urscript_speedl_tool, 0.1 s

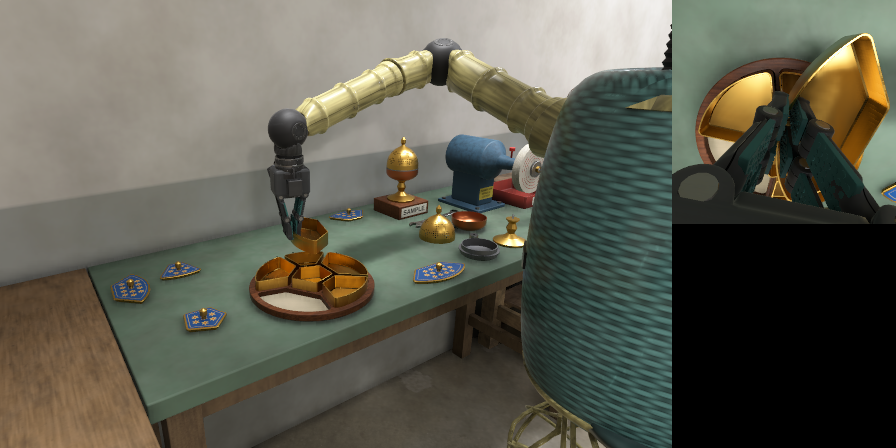R -105 380 1008, -1 100 1, 94 0 33, 5. Base. Camera 499, 0 34 94, 100 1 0

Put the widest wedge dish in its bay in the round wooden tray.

speedl(in_tool([-0.224, -0.112, 0.002, 0.01, 0.04, -1.13]), a=5)
rq_move(255)
set_base([0.000, 0.000, 0.00])
